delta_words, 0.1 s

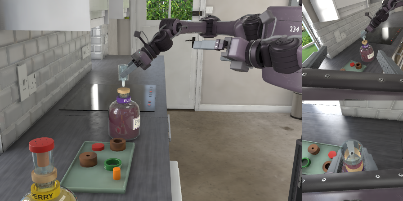R -113 268 1289, -77 61 -18, -23 0 97, 38. L 165 119 875, -65 7 75, 73 34 60, 110. Camera 1441, 0 28 96, 100 -1 0

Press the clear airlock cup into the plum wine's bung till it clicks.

R down 11 tipaway 0 close 13 L right 0 tipaway 0
